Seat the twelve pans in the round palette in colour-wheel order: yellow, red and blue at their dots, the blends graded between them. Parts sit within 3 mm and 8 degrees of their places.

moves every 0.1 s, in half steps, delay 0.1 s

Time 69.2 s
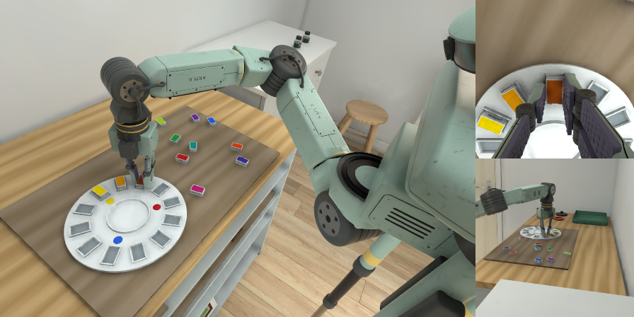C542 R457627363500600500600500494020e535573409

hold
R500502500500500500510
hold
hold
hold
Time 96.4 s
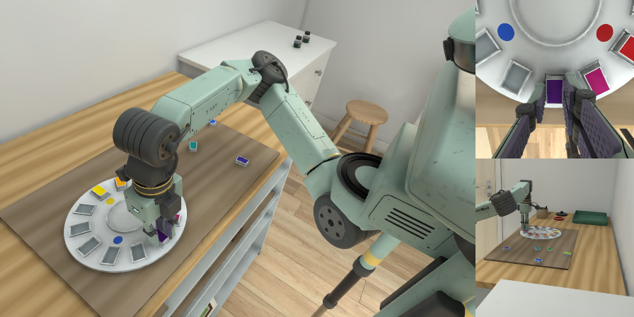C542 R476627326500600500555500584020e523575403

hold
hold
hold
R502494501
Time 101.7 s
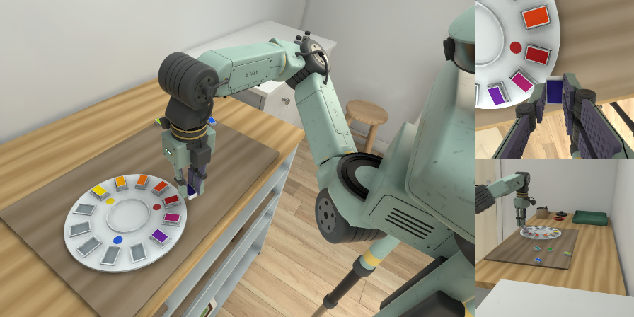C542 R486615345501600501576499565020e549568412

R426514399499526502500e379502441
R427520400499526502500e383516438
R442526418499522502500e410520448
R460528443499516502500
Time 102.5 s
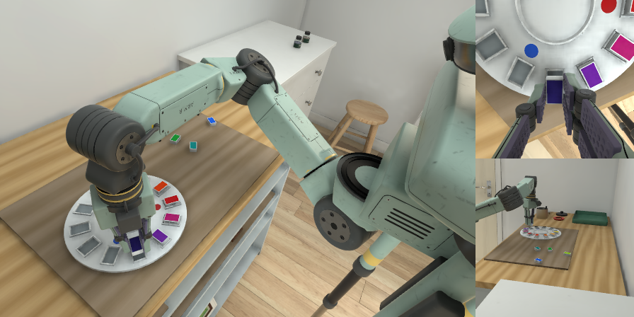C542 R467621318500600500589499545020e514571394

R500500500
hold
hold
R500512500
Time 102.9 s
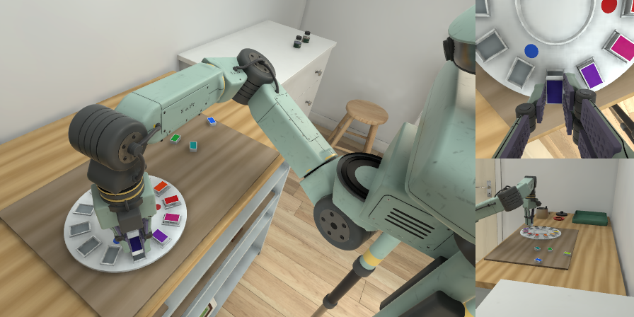C542 R467622318500600500589500545020e514572394

R499522502
R499524502
R500516500
R500512500
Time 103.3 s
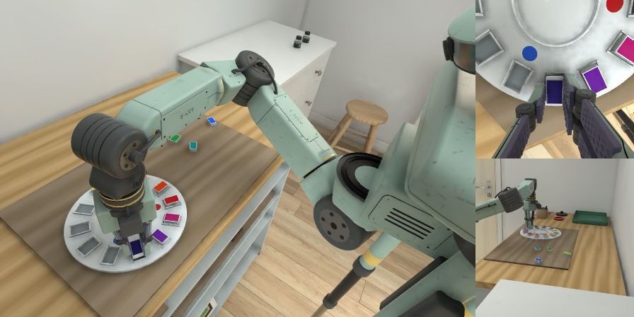C542 R466625318500600500589500545020e514573395

R500508500
hold
hold
hold
R500502500500500500510
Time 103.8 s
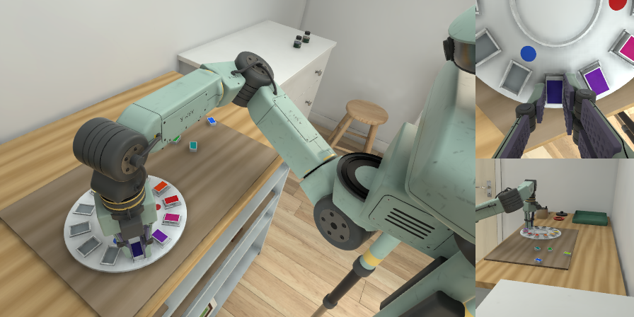C542 R467627318500600500589500545020e514574395

hold
hold
hold
R500486500
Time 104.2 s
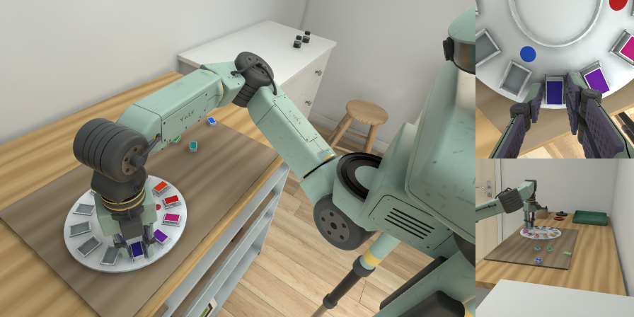C542 R467627318500600500589500545030e514574395

R501464503
R504452516
R510456541
R515470572e548504541
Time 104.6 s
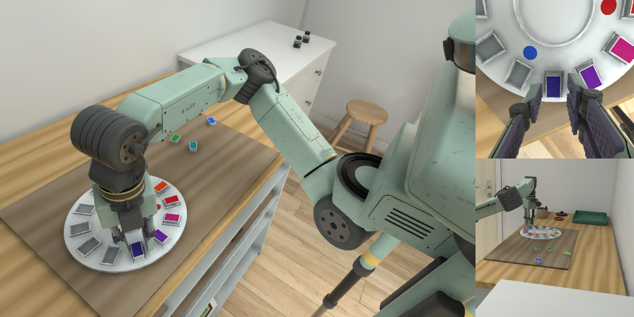C542 R467620320500600500589500545030e517571397

R522480602e568518558
R528490620e583524564
R531498626501502498500e588530563
R528500627
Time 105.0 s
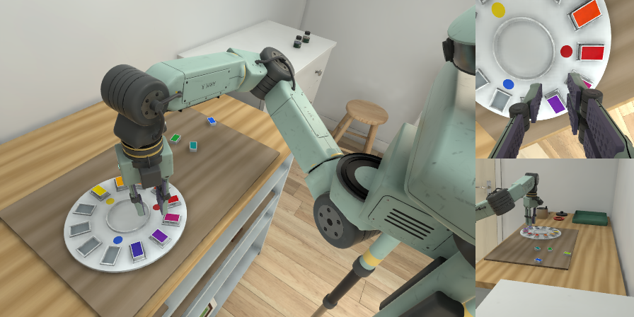C542 R472616342499600499589501545030e534575409

R530502628
R530502628e601502533
R530500628e599494522
R528500627e590500517
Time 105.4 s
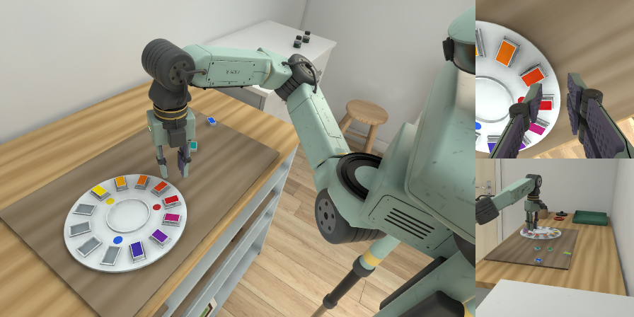C542 R478616366500600499590500544030e549579416

R530502628e586494508
R530500628e577496504
R530500628502502501500
R528504627e556502501
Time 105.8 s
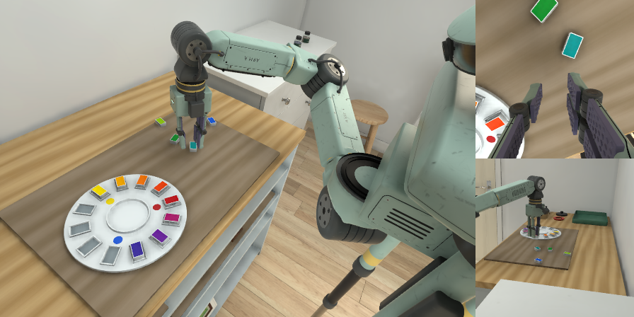C542 R485616395500600499590500544030e570579419

R527510629e550490495
R528514627
R529520623
R522524602
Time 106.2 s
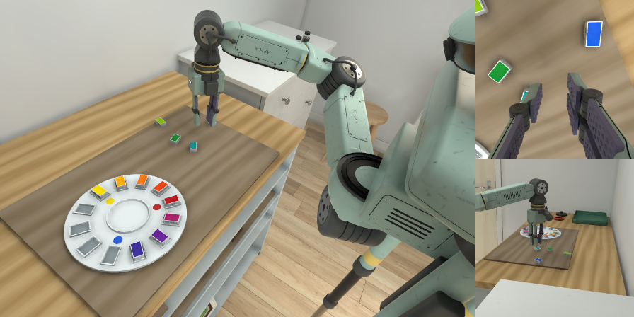C542 R491618422500600499590501544030e579580419

R516526570
R508522537
R502512515
hold
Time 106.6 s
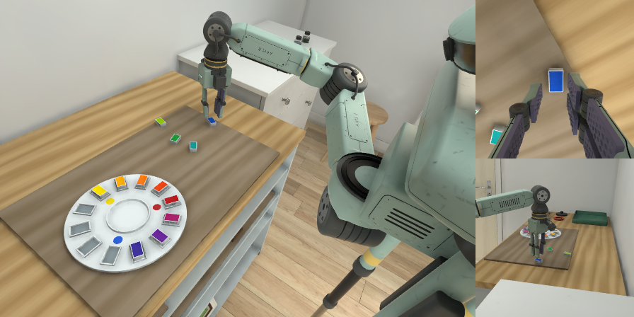C542 R494623435500600499590501544030e580583419

R498500499
hold
hold
hold
R497500498
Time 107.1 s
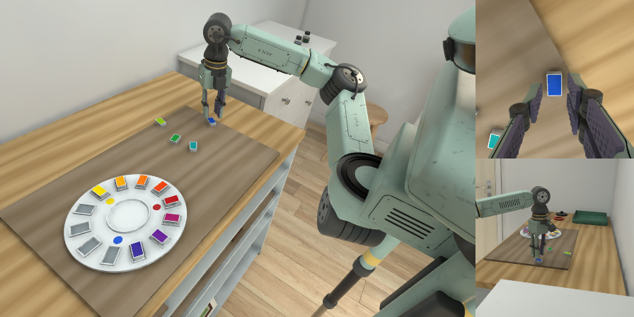C542 R494623436500600500590500544030e580583419

hold
hold
hold
R501514498500498500500
R501528498501496498500
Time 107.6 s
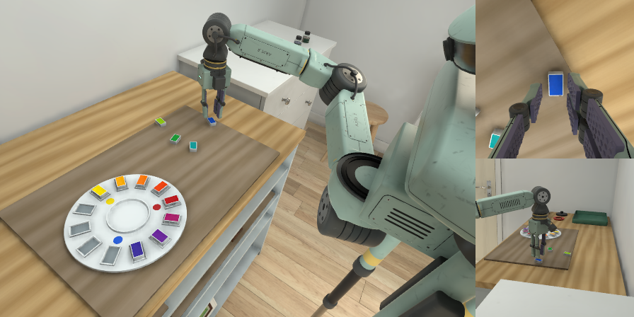C542 R493623435500600500590500544030e580583420

R502532501
R502522501
R500512500
hold
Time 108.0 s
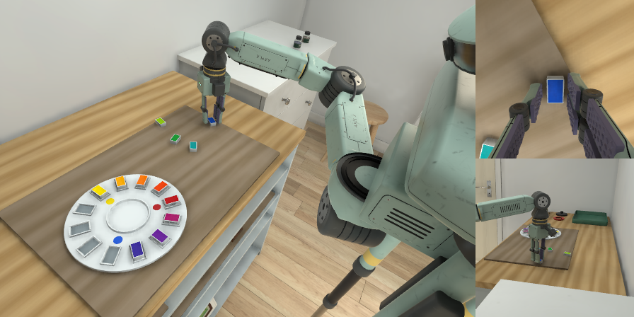C542 R494629435500600500589499545030e581585420

R500500500
hold
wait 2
R500500500500500500485
hold
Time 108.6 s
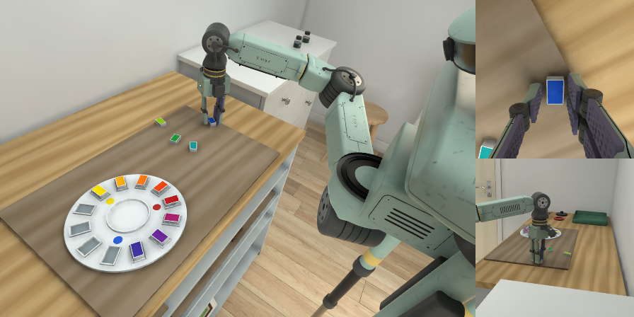C542 R494629435500600500589499545029e581585420

hold
hold
hold
hold
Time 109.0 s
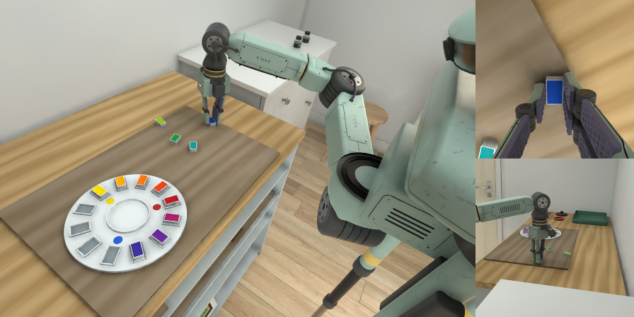C542 R494629435500600500589499545020e581585420

R500484500500500500493
R499454497500498500500
R495436485500490500500
R488440462500478500500
R478456433500460500500
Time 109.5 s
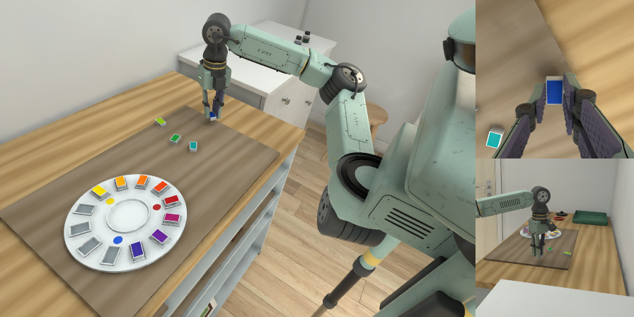C542 R493620433500600500587500549020e579580419

R470474407500442500500
R463488391498430499500
R462496386498426499500e461480495
R461500383498426499504e455480494
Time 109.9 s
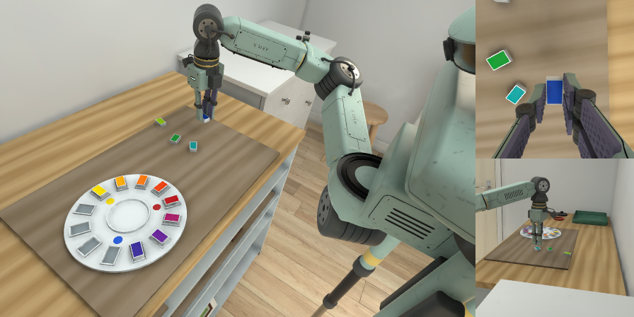C542 R486615413500600501558499581020e572577418

R463500384498428499500
R463500384497428501500
R463500384497428501500
R461500383499428502500
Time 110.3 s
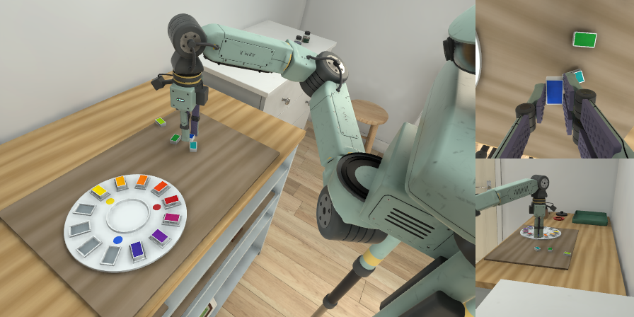C542 R479615389500600500509500600020e559577417

R461500383500426500500
R462500386498428499500
R461500383498428499500
R463502384499428502500
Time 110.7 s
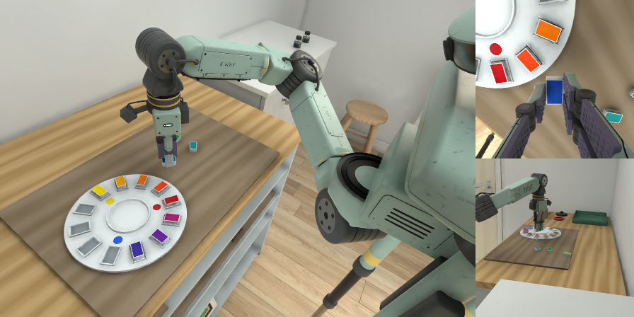C542 R470614364501600501457500590020e539577412

R463502384499426502500
R461504383497426501500
R460508380498426499500
R463514384500428500500
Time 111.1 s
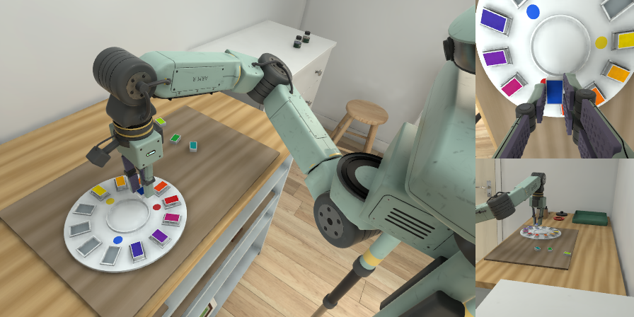C542 R463615343500600500421500561020e524578405

R465518392499432502500
R470524407499442502500
R479528434499460502500
R488524462499476502500e478506478
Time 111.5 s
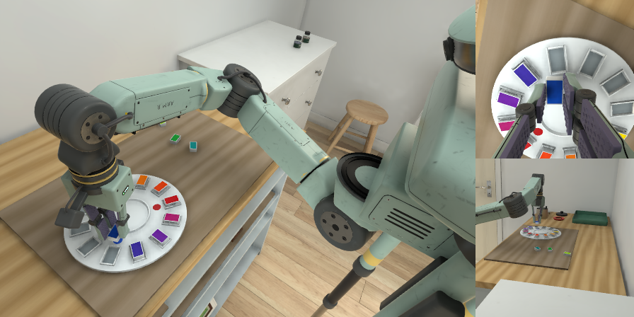C542 R456619318501600501401501513020e504581389

Re498498496
R498500499
hold
hold
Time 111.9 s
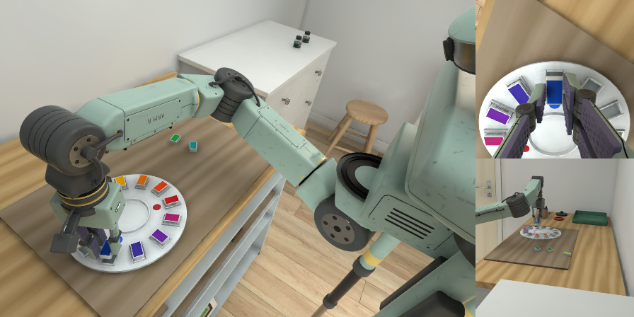C542 R455622315500600500400500506020e504581388

R499512502
R501522503
R501524503
R499516502
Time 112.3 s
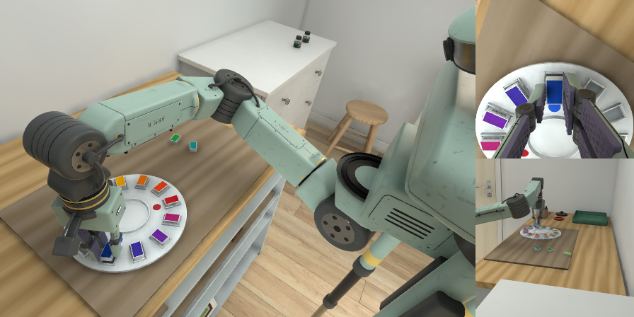C542 R455625316500600500400500506020e504582389

R500510500
R500508500
hold
R500502500
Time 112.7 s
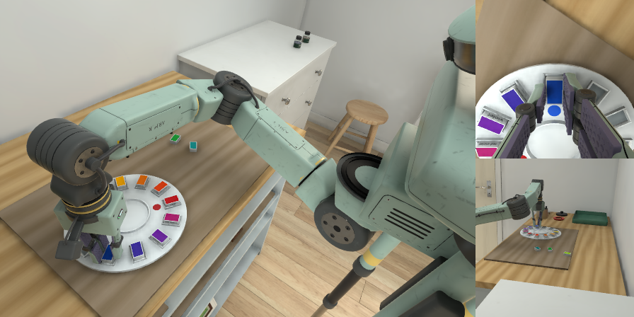C542 R454627316500600500400500506020e504583389

hold
hold
R500502500500500500510
hold
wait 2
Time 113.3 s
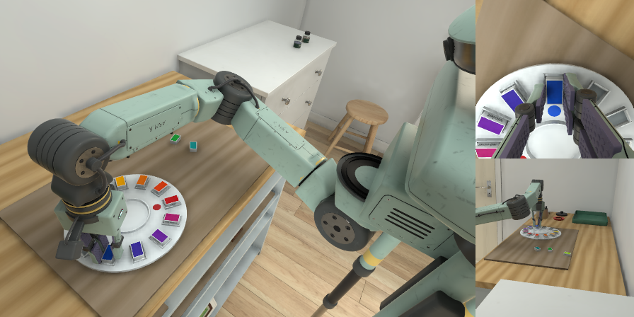C542 R455627316500600500400500506026e504583389

hold
hold
R500486500
R502466501
R505452515500498500500
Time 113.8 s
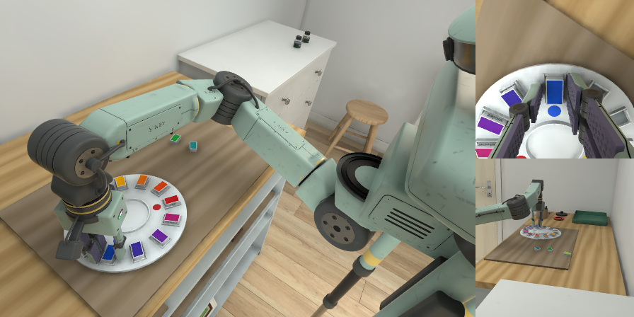C542 R455625316500600500400500506030e504582389

R512454538
R521466569500496500500
R531480599500494500500e576482564
R537492616500492500500e592486572
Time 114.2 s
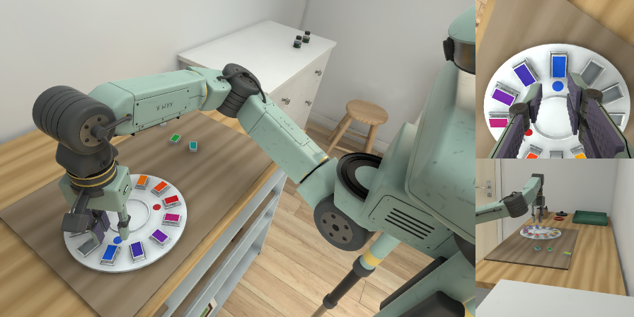C542 R457617323500600500400500504030e509580393

R542498624501492498500e595502571
R542500624501492498500e594510564
R539500624501494498500e602498555
R540500623500494500500e603498546
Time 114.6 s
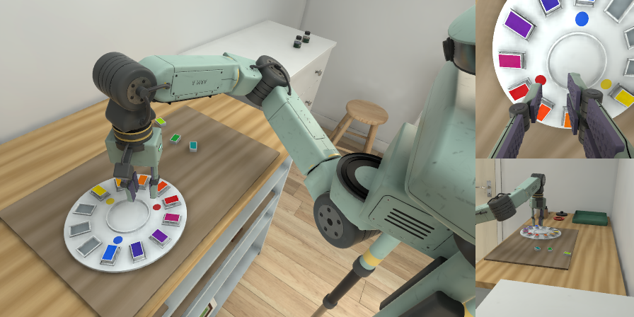C542 R465616348499600500400499499030e528579408

R542500624501492498500e601498538
R540504623501492498500e598494527
R539508622501494498500e589506523
R539514622501494498500e588502516
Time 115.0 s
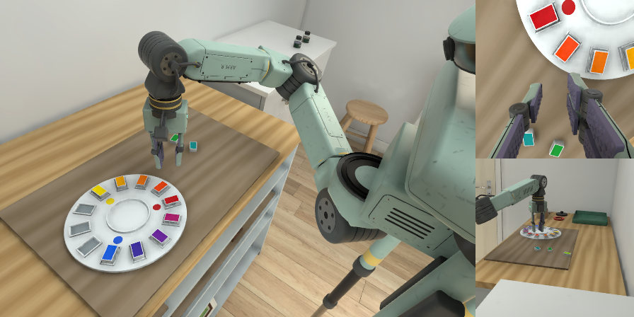C542 R475617377500600500400500493030e555579418

R537520613500492500500e581498509
R531524596
R523526570503496499500
R512522538
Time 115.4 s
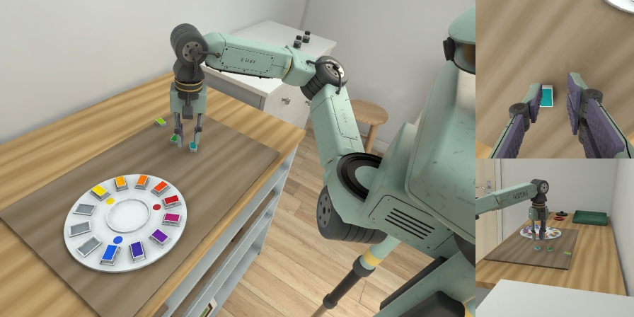C542 R482621399500600499401499489030e568581420

hold
R501502503500500500500
hold
hold
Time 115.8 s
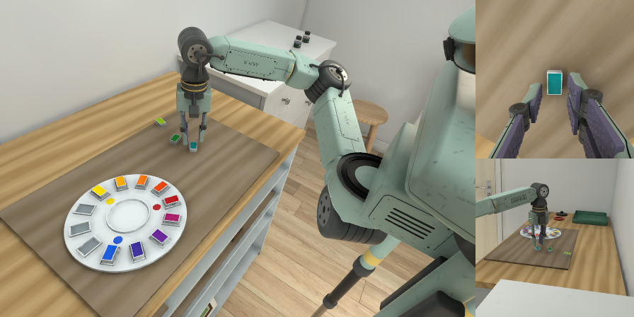C542 R483623402500600500401500488030e569582420

R498516499
R501528498
R501532498
R500522500
